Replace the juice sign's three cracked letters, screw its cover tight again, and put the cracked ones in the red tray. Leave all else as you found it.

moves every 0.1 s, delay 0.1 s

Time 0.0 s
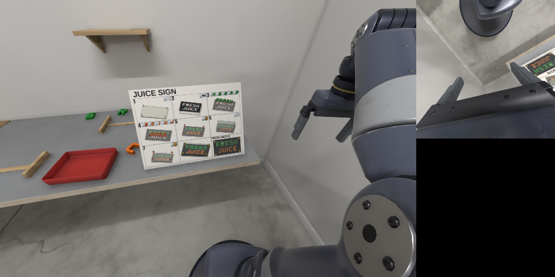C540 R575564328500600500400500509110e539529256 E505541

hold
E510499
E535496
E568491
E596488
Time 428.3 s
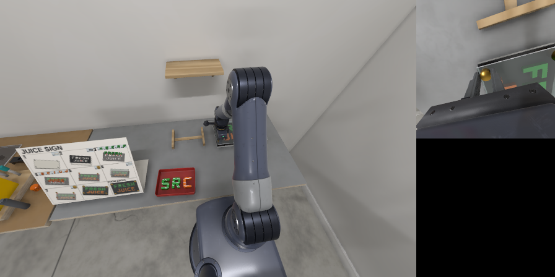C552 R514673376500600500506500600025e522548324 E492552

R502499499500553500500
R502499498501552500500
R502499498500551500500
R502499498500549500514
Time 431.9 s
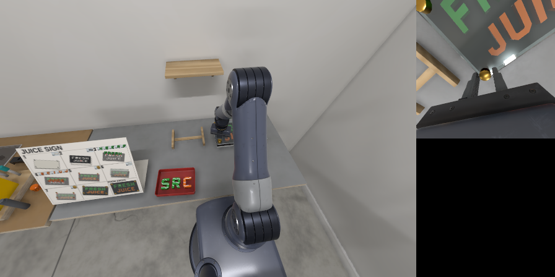C552 R515673376500600500599500488032e522548324 E492552

hold
R501499499500500500486
hold
hold
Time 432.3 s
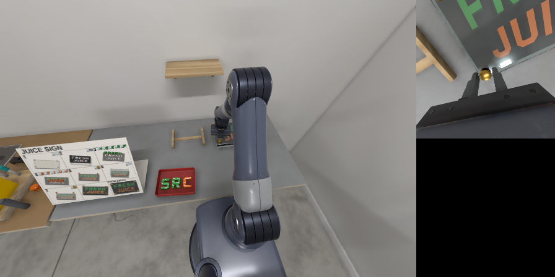C552 R514673376500600500600500493026e522548324 E492552

hold
hold
hold
R501500499500524500490
R501500499501547500500
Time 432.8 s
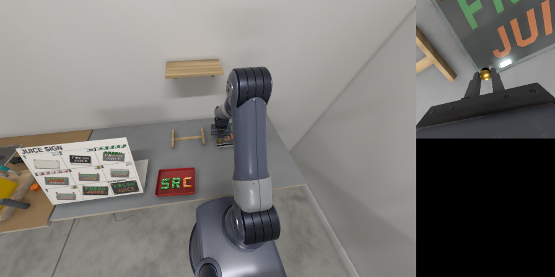C552 R515673376500600500598500479025e522548324 E492552

R501500499501555500500
R501500499500554500500
R501500499500555500500
R501500499501555500500
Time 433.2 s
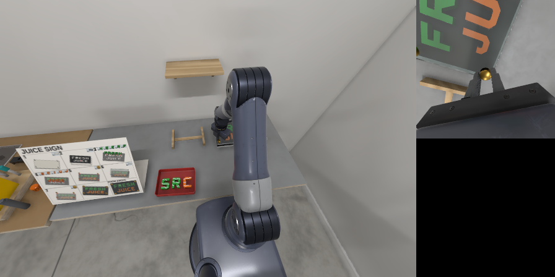C552 R514673376501600500550499413024e522548324 E492552

R502500499501555500500
R502500499501554500500
R502500499501555500500
R502500499501555500500
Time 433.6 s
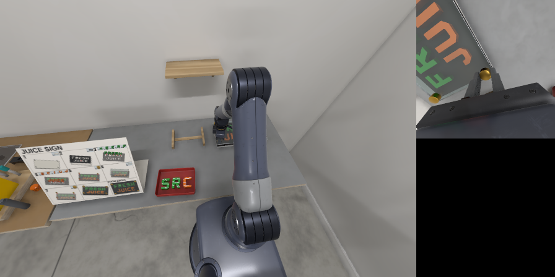C552 R514673376501600499469500405024e522548324 E492552

R502500499501555500500
R502500499501556500500
R501500498501555500500
R501500498500555500500
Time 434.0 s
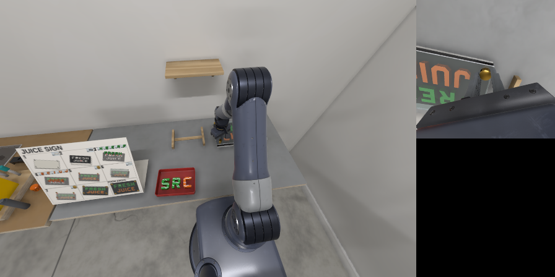C552 R514673376500600500409500459024e522548324 E492552

R501500498500555500500
R501500498500556500500
R501500498500555500500
R501500498500555500500
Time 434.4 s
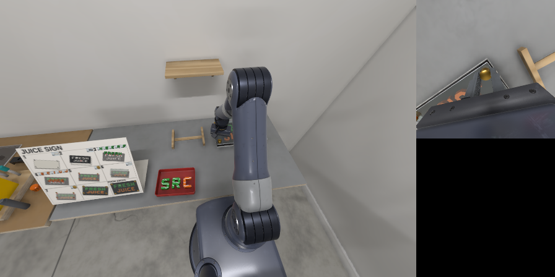C552 R515673376500600500409500541024e522548324 E492552

R501500498500555500500
R501500498500554500500
R501500498500555500500
R501500498500556500500
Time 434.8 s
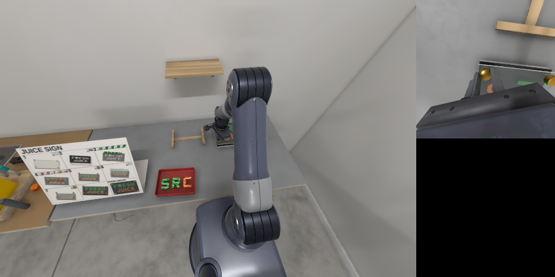C552 R515673376500600500470500595024e522548324 E492552

R501500499500555500500
R500500499501556500500
R500500499501555500500
R500500499500555500500
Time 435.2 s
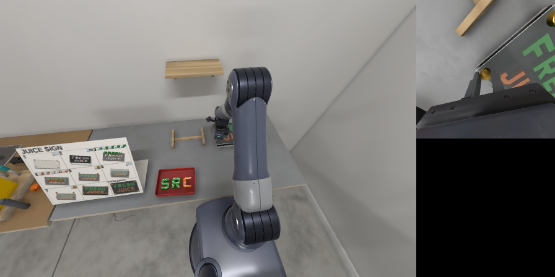C552 R515673376500600500550500587024e522549324 E492552

R501500499501555500500
R501500499501551500514
R501500499500532500507
R501499500500511500500
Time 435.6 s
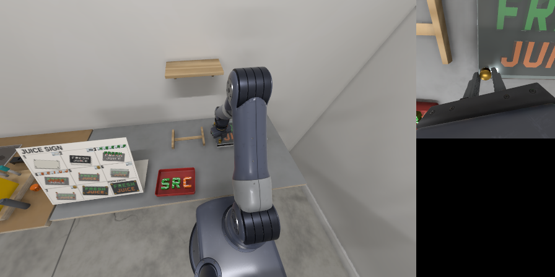C552 R515673376500600500594500535032e522549324 E492552

R500499500
R500499499500496500500
R500499499500476500500
R501499499500456500500
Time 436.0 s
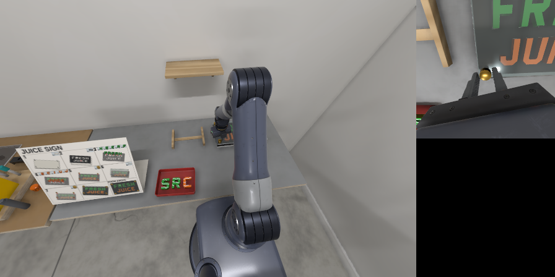C552 R515673376500600500588500547031e522549324 E492552

R501499499500447500500
R500500499500445500500
R500500500500444500500
R501499499500445500500
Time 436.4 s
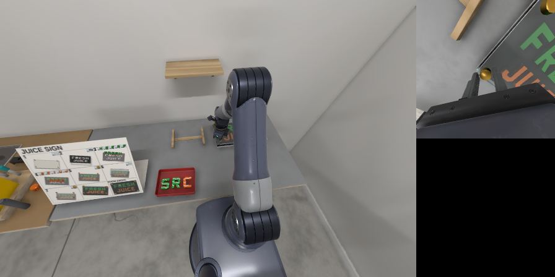C552 R514673376500600500526500597031e522549324 E492552

R501499499500445500500
R500499499500444500500
R500500499500445500500
R501500499500446500500
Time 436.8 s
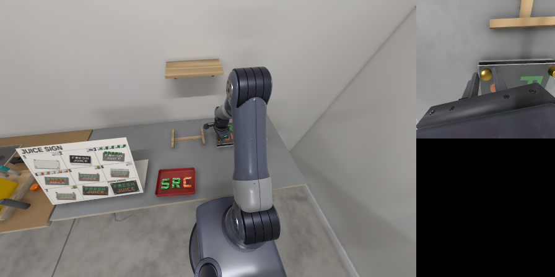C552 R514673376500600500445500584031e522548324 E492552

R501499499500445500500
R501499499499444500500
R500499500499445500500
R500500500500445500500
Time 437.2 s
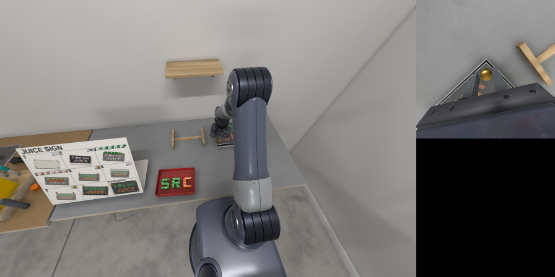C552 R515673376500600499401500515031e522549324 E492552

R500500499500445500500
R501499499500445500500
R501499499500445500500
R501499499500445500500
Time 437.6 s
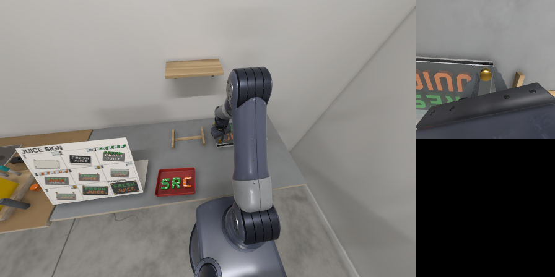C552 R515673376500600500423500437031e522548324 E492552

R500499499500445500500
R500499499500445500500
R500500499500445500500
R501500500500445500500
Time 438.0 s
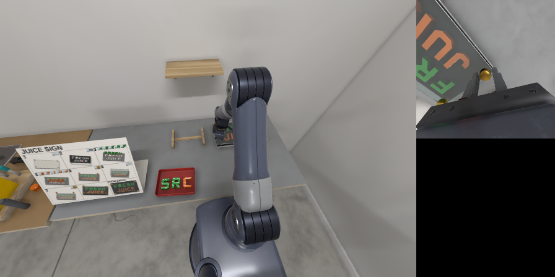C552 R515673376500600500495500400031e522548324 E492552

R501499500500445500500
R501499499500446500500
R500499499500445500500
R500500499500444500500
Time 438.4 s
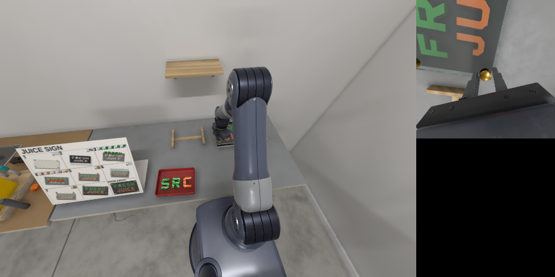C552 R515673376500600500571500430031e522549324 E492552

R500500499500445500500
R501499499500449500500
R501499499500469500500
R501499499500489500500
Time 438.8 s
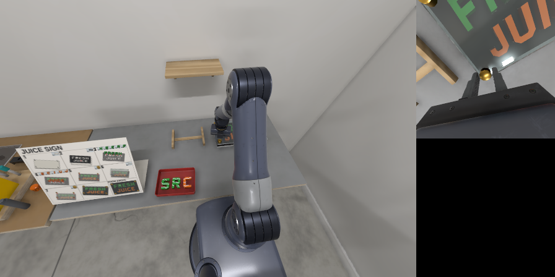C552 R515673376500600500600500491031e522549324 E492552

hold
R500499500501500500487
hold
hold
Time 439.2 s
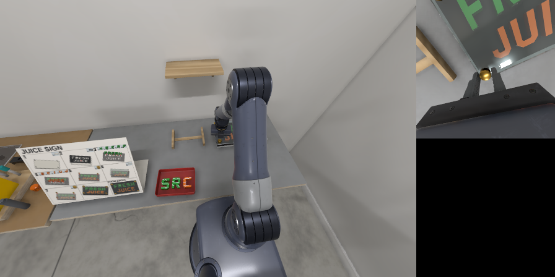C552 R514673376500600500600500493025e522548324 E492552

R501500499
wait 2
R501500499500524500490
R501500499500547500500
R501500499500554500500
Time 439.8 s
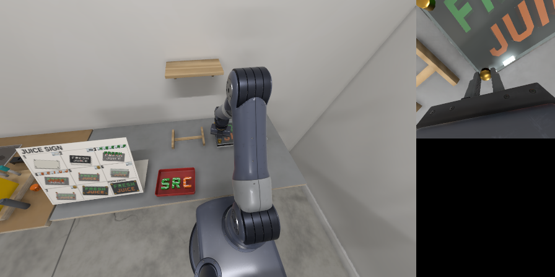C552 R515673376500600500591500459024e522548324 E492552

R501500499500555500500
R501500499500555500500
R501500499501555500500
R501500499501555500500
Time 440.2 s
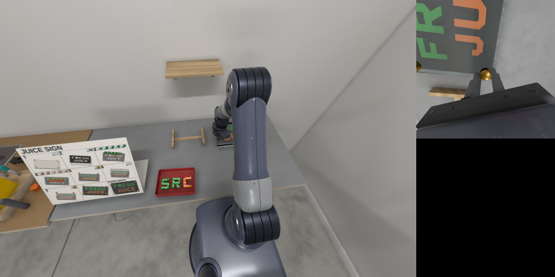C552 R515673376501600500531499405024e522549324 E492552

R501500499501556500500
R501500499501555500500
R501500499501554500500
R501500499501555500500
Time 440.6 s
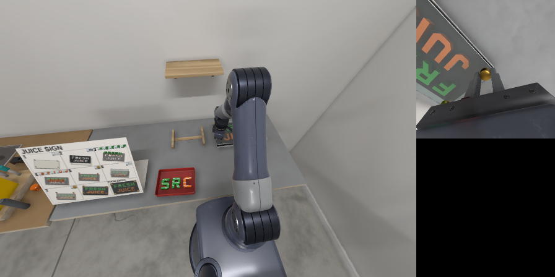C552 R514673376501600499450500413024e522549324 E492552

R501500499501555500500
R501500499501555500500
R501500499501555500500
R501500499501555500500
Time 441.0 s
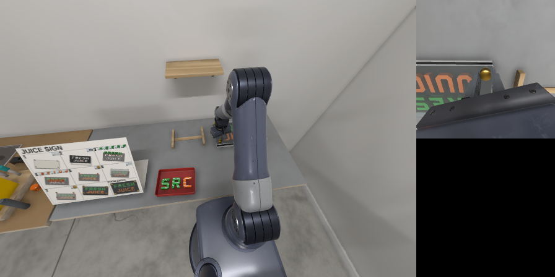C552 R514673376500600500402500479024e522549324 E492552

R501500499500555500500
R501500499500555500500
R501500499500555500500
R501500499500555500500
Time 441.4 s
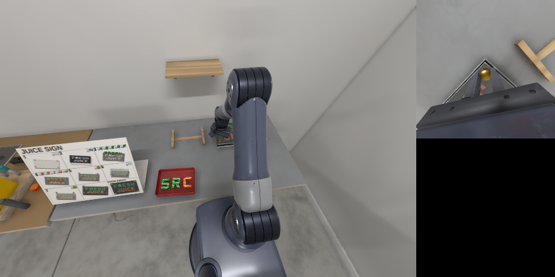C552 R515673376500600500419500559024e522549324 E492552

R501500499500555500500
R501500499500555500500
R501500499500555500500
R501500499500555500500
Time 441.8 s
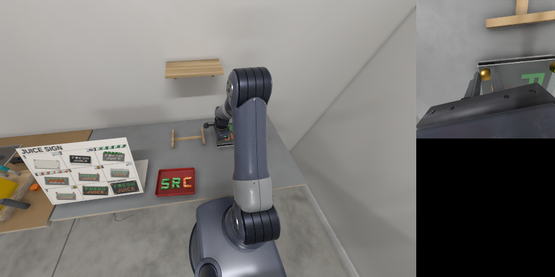C552 R515673376500600500490500600024e522549324 E492552

R501500499500555500500
R501500499500555500500
R501500499500555500500
R501500499500555500500
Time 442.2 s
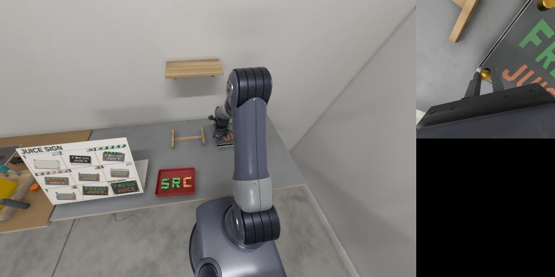C552 R515673376500600500567500574024e522549324 E492552

R501500499500551500515
R501500499500532500507
hold
hold
